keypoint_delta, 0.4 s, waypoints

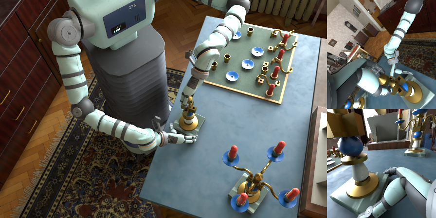R 13 1244 597, 36 64 68, 88 1 -48, 81, tips 20 -24 96, 19 98 99, 6 97 102. L 34 1041 637, 1 100 0, 55 0 83, 34, tips 13 -16 105, 20 -62 105, 6 -62 106. Base. Camera 1258, -5 87 50, 100 6 0

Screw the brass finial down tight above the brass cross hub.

R500503501500501500500499501t489509504i499475506m500483503 L501499499454500513543500490t500500500i500500500m500500500 B500500500
